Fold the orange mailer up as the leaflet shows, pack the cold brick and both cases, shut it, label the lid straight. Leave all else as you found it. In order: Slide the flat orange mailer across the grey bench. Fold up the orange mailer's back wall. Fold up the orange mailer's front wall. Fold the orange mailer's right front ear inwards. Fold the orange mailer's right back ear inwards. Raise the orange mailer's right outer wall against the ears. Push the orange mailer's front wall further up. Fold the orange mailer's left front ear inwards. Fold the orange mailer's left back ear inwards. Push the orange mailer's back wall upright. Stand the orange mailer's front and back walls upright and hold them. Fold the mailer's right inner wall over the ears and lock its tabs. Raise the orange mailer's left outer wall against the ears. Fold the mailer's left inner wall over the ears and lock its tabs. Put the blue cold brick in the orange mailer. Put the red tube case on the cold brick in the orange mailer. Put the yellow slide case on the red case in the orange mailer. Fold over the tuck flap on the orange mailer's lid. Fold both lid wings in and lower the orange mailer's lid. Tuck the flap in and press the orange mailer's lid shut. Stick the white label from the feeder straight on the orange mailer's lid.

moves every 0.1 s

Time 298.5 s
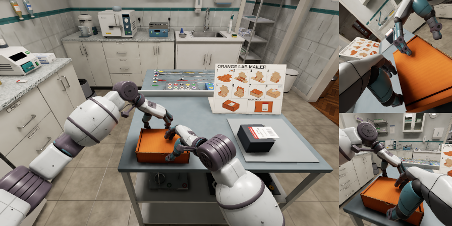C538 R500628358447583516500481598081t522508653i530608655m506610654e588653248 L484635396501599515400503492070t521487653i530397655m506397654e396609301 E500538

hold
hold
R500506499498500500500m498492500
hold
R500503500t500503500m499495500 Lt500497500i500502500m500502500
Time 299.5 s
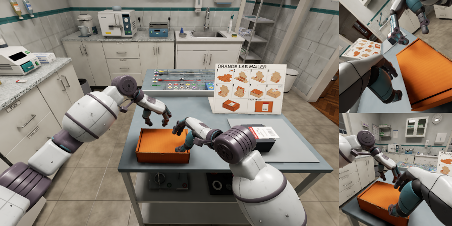C538 R512616359446582517493475597054t522522653i530596654m506596654e597648250 L484628396502599515400503492042t521473653i529411655m506411654e396607303 E500538

R559485508513489502500t499500500i500499500m500499500 L499468503t500492500i500505500m500505500
R563488509514488502500t500509499i500493499m500497499 L496471500499501500500t500499500i500504500m500504500
R563488509514488502500t500499500i500498500m500497500e559468473 L493476494497502501500t500499500
R563488509513488502500t500502500i500496500e552467475 L486483485495504501500t500501500m500501500
R563488509514488502500t500506499i500496500m500498500e544468478 L482489476493505501500t501493499i500505499m500502499
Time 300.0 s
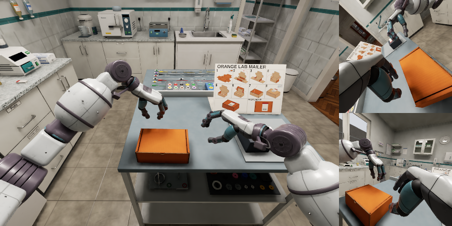C538 R540610363440576524475454585044t521526653i530590654m506591654e628633238 L481616394501599511400502495033t521469653i529416655m506416654e394601306 E500538

R563490510514489502500t500499500i500500501m500499500e532476482 L478496469491505501500t500499500i500501500m500501500
R563492510513489502500t500502500i500499500m500498500e515489489 L477499467491505502500t500498500i500502500m500501500
R563496510513488502500t500497501i500501500m500499500e500501497 L485501478493504501500t500494499i500504499m500503500
R562499510514488502500 Lt500501500i500499500m500499500
R563504511514488502500 Lt500502501
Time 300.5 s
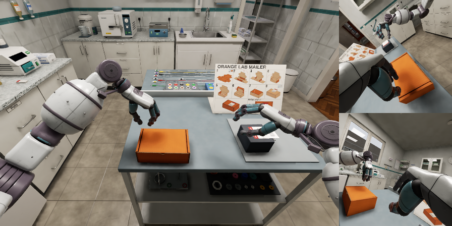C538 R577605368431566529460432561042t521527653i530589654m506589654e635628234 L472614382500600500400500502026t522465652i529419654m506418654e387600302 E500538

R563508511513488502500 Lm500498500
R562511510513487501500
R561513510513487501500
R561514510513488501500
R561515510513488500500
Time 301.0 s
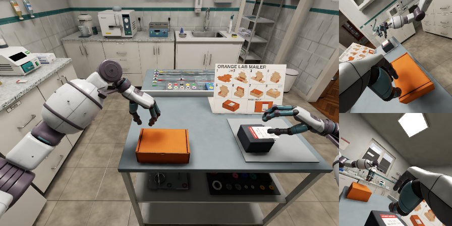C538 R610610373423556529452418531042t521527653i530589654m506589654e631628249 L472614382500600500400500502030t521467653i529417654m506417654e387600302 E500538

R558514510512488500500
R555513510511489500500
R544511508509491499500
R532508505506493499500
R524507504504494499500e508467529
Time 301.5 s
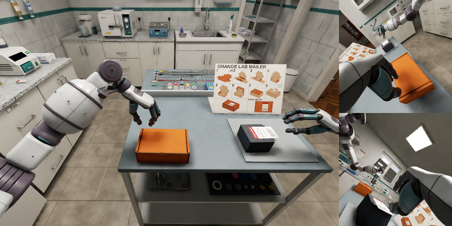C538 R632614377417549527451413509042t521526653i530589654m506589654e633613271 L472614382500600500400500502030t521467653i529417654m506417654e387600302 E500538

R522506504504494499500e509463529
R522506504504494499500e509455532
R518505503503496498500e507460527
R510502501e504477513
Re502494503
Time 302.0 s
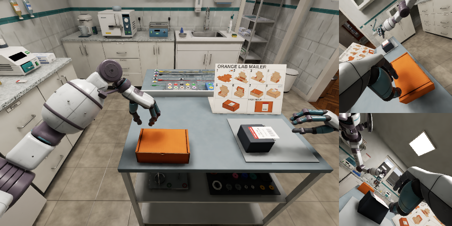C538 R642617378416548524450413499042t521526653i530589654m506589654e636594284 L472614382500600500400500502030t521467653i529417654m506417654e387600302 E500538

hold
R500500500500500500500
hold
hold
R490512502t500504500i500498500m500497500
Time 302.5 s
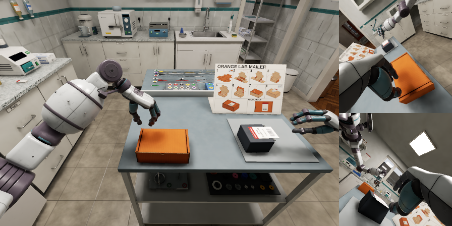C538 R642617378416548524450413499042t521527653i530589654m506589654e636594285 L472614382500600500400500502030t521467653i529417654m506417654e387600302 E500538

R481523503t500505500i500496500m500495500
R477528504t500505500
R479523504t500504500i500496500m500495500 L500500500
R479516503t500504500i500496500m500496500
R479510503t500504500i500496500m500495500
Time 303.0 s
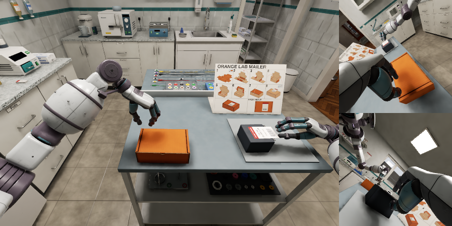C538 R630628380416548524450413499028t522534653i529583654m506581654e632603282 L472614381500600500400500502030t521467653i529417654m506417654e387600302 E500538

R479505503t500504500i500496500m500495500
R480504503t500504500i500496500m500495500
R487503502t500504500i500496500m500495500
Rt499504500i500496500m500495500
Rt499504500i500496500m500495500
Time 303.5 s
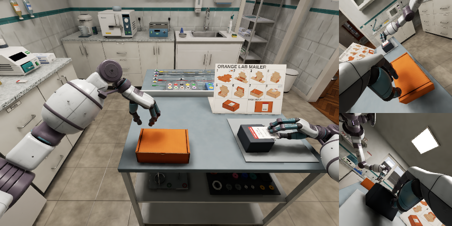C538 R623630381416548524450413499014t521540653i529576654m506573654e630609279 L472614382500600500400500502030t521467653i529417654m506417654e387600302 E500538

Rt500504500i500496500m500495500
Rt500505500i500495500m500498500
Rt500505500i500501500m500500499
Rt500505500
Rt500505500m500501500
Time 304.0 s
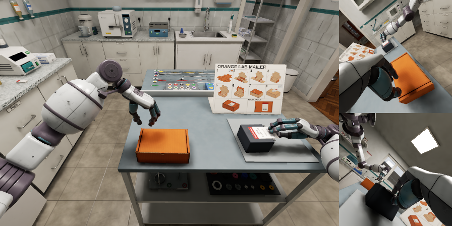C538 R624630381416548524450413499006t522547653i529576655m506572654e630609279 L472614382500600500400500502030t521467653i529417654m506417654e387600302 E500538

Rt500505500
Rt500501499i500498499
Rt500504498i500495499m500498499
Rt500504498
Rt500505498i500495499m500497499
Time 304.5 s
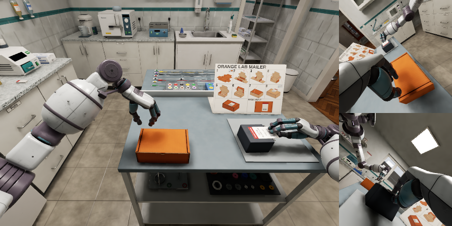C538 R624629381416548524450413499001t522551652i529574654m505572654e630609279 L473614382500600500400500502030t521467653i529417654m506417654e387600302 E500538

Rt501505498
R500500500t501506498i500494498
R501497500m501497499
R502494500t501506498i500493498m501496499
R503490500t501507498m500496498e506496497
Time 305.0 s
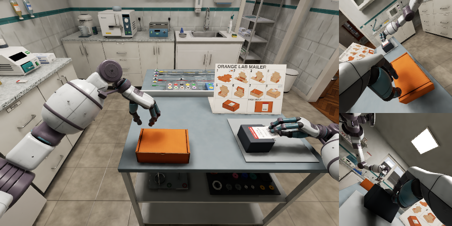C538 R624628381416548524450413499000t522553652i530572654m506571654e630609279 L473614382500600500400500502030t521467653i529417654m506417654e388600302 E500538

R505486500t501508497i500494498m500496498
R506482500t500509497m500496498
R506479500i500494498
R506474500t500509497i500493498m500496499
R506469500t501510496
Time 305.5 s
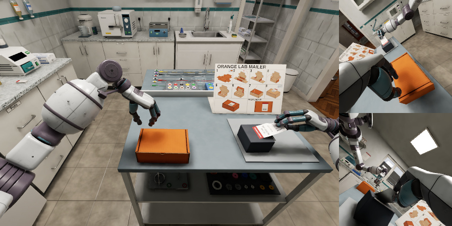C538 R627617381416548524450413499000t522554651i530570654m506570654e634606277 L472614382500600500400500502030t521467653i529417654m506417654e387600302 E500538

R506466500i500493497m500495498
R505469500t500508497i499494498m501496498
R503480500t500505499i499496499m501497499e507494499
hold
Rt500506498
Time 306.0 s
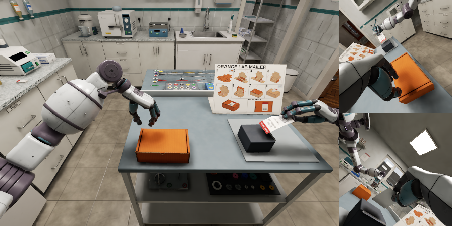C538 R629606381416549524450413499000t522554652i529571654m506569654e637603276 L472614381500600500400500502030t521467653i529417654m506417654e387600302 E500538

Ri500494498
hold
hold
R485500498500505500500
R471499496500510500500
